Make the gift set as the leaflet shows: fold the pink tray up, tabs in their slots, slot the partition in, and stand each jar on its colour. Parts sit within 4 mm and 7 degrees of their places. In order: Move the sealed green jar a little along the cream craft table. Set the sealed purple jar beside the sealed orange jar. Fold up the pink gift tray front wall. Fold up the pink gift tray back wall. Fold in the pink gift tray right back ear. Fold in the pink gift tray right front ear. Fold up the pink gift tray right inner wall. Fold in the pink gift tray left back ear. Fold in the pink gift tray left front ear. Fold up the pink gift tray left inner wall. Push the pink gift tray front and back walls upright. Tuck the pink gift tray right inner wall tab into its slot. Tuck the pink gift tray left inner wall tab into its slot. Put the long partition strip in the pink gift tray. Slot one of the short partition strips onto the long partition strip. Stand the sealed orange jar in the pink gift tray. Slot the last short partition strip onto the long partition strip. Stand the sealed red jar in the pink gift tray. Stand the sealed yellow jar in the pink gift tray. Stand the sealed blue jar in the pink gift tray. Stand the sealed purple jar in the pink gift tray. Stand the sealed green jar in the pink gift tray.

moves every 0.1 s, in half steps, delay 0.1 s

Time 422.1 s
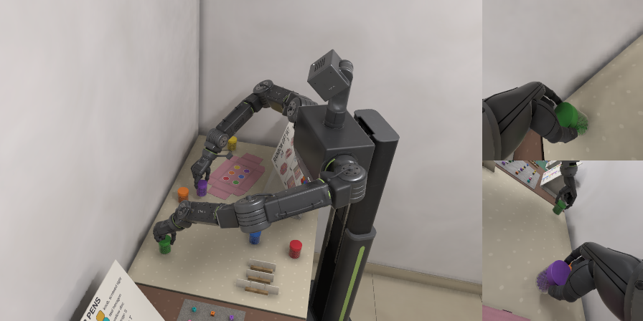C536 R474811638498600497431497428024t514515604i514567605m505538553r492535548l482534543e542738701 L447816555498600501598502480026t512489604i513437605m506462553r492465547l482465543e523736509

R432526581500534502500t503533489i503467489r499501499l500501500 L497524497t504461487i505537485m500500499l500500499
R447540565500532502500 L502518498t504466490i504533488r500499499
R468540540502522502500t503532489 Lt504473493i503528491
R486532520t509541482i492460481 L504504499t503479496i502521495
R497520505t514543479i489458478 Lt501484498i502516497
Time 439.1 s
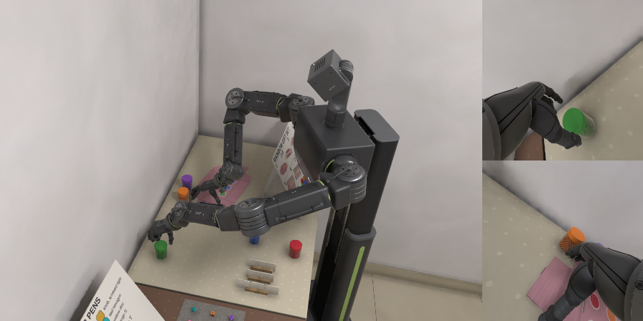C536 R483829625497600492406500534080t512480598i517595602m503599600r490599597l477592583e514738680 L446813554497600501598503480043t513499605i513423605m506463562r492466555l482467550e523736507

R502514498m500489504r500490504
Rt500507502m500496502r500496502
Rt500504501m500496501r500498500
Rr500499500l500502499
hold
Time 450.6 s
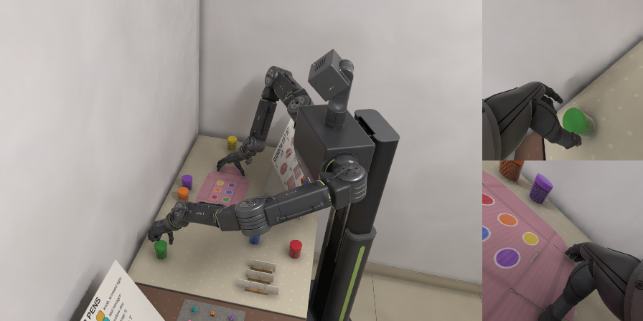C536 R508832681499600501403498526080t512481599i518597600m503599600r490598597l476596580e554724707 L446813554497600501598503480043t513499605i513423605m506463562r492466555l482467550e523736507

R485500425498490498500
R485500425498490498500m501498501
R485500425500492498500
R485500423500490500500t501500500m501497501
R485500423500490500500t500499500
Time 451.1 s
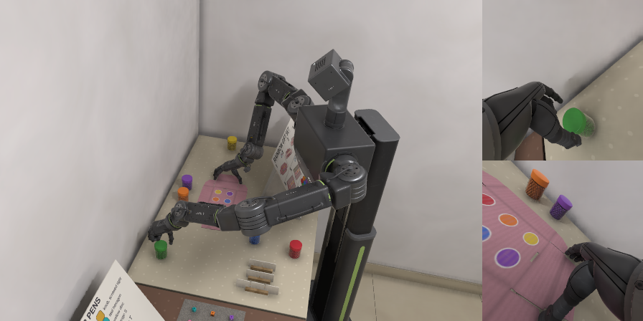C536 R505832664499600501402499519080t513481599i518597599m503599600r490598597l476596580e545730704 L446813554497600501598503480043t513499605i513423605m506463562r492466555l482467550e523736507

R483500424500490500500
R483500426500490500500
R481500424500490498500
R481500424498490498500
R481500424498490498500t501501500
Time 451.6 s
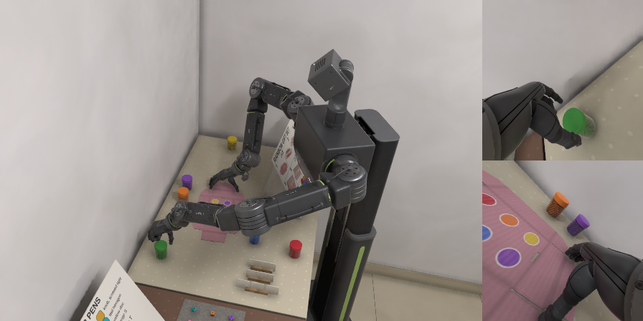C536 R501832650499600501401499513080t512480599i518597599m503598601r490598597l476596580e538735700 L446813554497600501598503480043t513499605i513423605m506463562r492466555l482467550e523736507

R481502426500490500500
R479502427500490500500
R479500427500490500500
R477500427500490498500m502498501e452522460
R477500427500488498500e451520456
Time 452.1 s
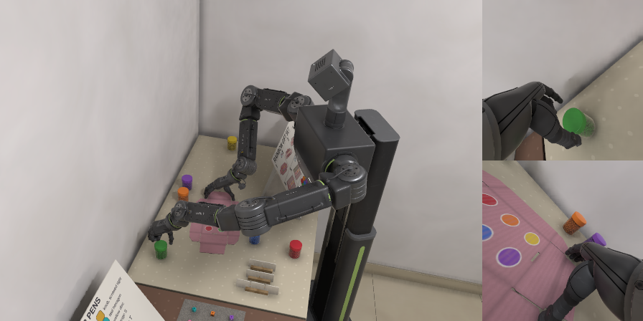C536 R497832635498600500400498506080t513481599i518598599m503598601r490598597l476596580e530741693 L446813554497600501598503480043t513499605i513423605m506463562r492466555l482467550e523736507

R477500427500488498500m502499500
R476502428500488500500
R476500428498490500500
R476500428500490500500
R476500428500490498500
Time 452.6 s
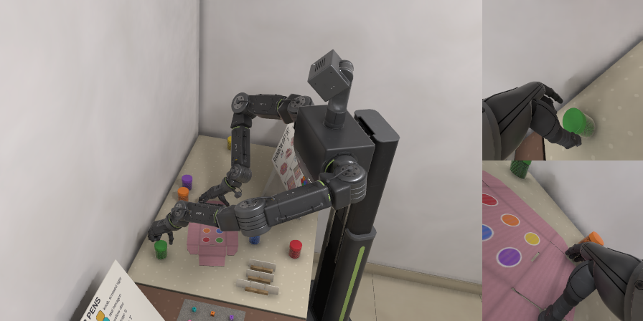C536 R491832620498600500400498498080t513481598i518598599m504598600r490598597l476596580e521745684 L446813554497600501598503480043t513499605i513423605m506463562r492466555l482467550e523736507

R476500430500490500500m500499501e461514447
R478500439500490500500t500499500e467508454
R482500449500492500500e472506459
R484500456500492498500i500500499m500499501e478506466
R487500462e481504471
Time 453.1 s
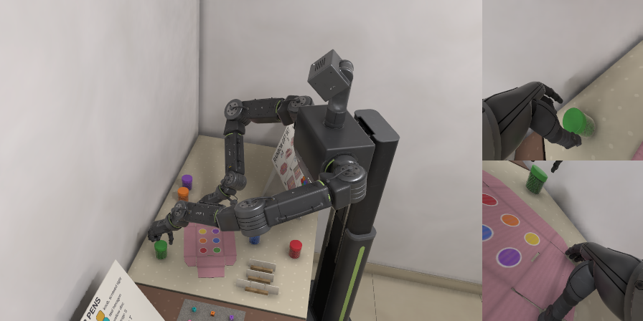C536 R487832607499600500400499492080t513480598i518598599m504598600r490598597l476596580e514748674 L446813554497600501598503480043t513499605i513423605m506463562r492466555l482467550e523736507

R491500471498496500500t500501500
R494502483498496500500
R498502490500498500500i500500501
hold
Rt500504502i500501500
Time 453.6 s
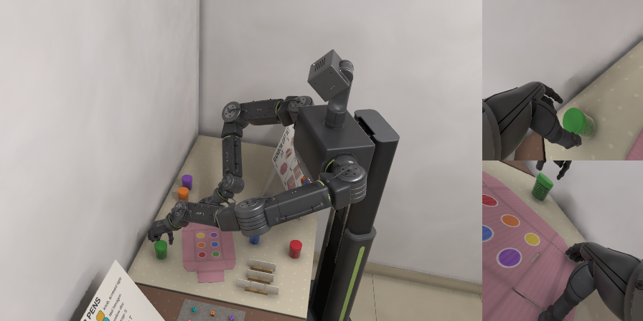C536 R485832602498600500401498489080t512481598i518598599m503598601r490598597l476596580e511749670 L446813554497600501598503480043t513499605i513423605m506463562r492466555l482467550e523736507

Rt500505502i500500499
Rt500504501m501499500
Rt501502501
R500498502t501506503i500498501m501498501
R501490504t501512504i500495502m501496501
R501478506t501518505i500493503m501494502
R501464506t500513503i500495502m500496501
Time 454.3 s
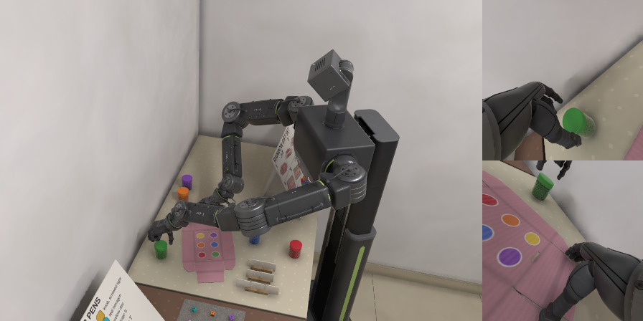C536 R485832602499600500401499489080t513486601i518596599m503597601r490598597l476596580e511749670 L446813554497600501598503480043t513499605i513423605m506463562r492466555l482467550e523736507

R501456504t500488496i500504499m500504499
R502462500
R502478500
hold
hold
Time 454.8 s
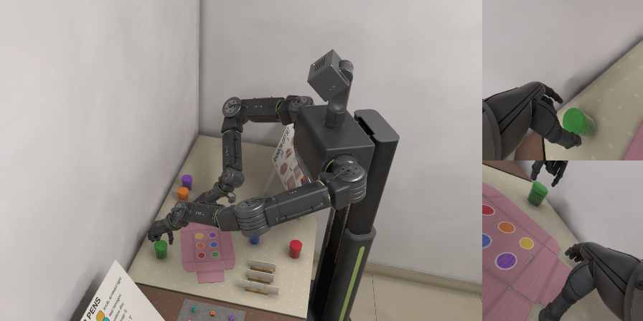C536 R485825603499600500401499489080t513482599i518597599m504598600r490598597l476596580e511745673 L446813554497600501598503480043t513499605i513423605m506463562r492466555l482467550e523736507

R500496498
R500496498500500502500
hold
hold
R502498500
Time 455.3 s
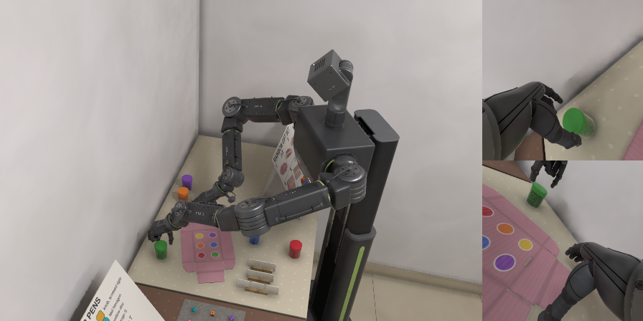C536 R484824603498600500401498489080t513481599i518597599m504598600r490598597l476596580e511745673 L446813554497600501598503480043t513499605i513423605m506463562r492466555l482467550e523736507

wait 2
Rm500499500
Rt500502501i499498502m500486502r499493502l500499500
Rt500505503i497495503m500456492r500466501l501482509
Rt500507504i496493504m501444472r501444483l504452504
Rt500507503i497494503m502459465r502447463l506441480
Ri498496502m501482473r501470462l504458463
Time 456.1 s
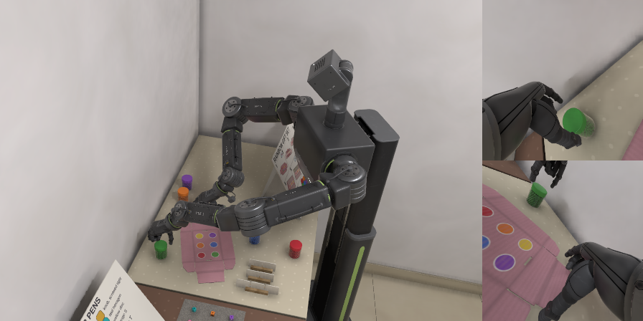C536 R484824603498600500401498489077t513485601i515593602m504555592r491563597l478574589e511745673 L446813554497600501598503480043t513499605i513423605m506463562r492466555l482467550e523736507

Rm501495488l502485468
Rm500498494r500500491l500500486
Rr500500495l500501495
R504496499t500505502i500498501r500500496 L504496499i500502500
R511466493498496502500t500510499i500493502 L502462500t500494500i500507500
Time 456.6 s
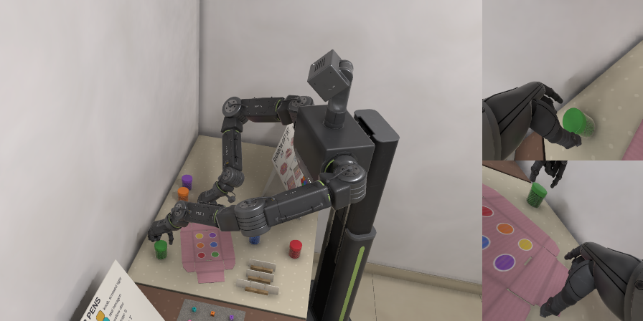C536 R484824603498600500401498489061t513490603i513589604m505537563r491534558l482533552e511745673 L446813554497600501598503480043t513499605i513423605m506463562r492466555l482467550e523736507

R521430485499492504500t500514494i500489497 L500418502500502500500t500490500i500512500
R542408470499486506500t500513489i500488492 L499382504502510498500t500490500i500512500
R564410455499482506500t500510488i500491488e487476495 L498368509503516495500t500491500i500512500e498424480
R576432446499478506500t500504493i500492489e480490476 L495374513506522492500t500492500i500512500e498432490
R578452435497478507500t500504496i500497494e452468441 L494386518506526490500t499491500i500512500
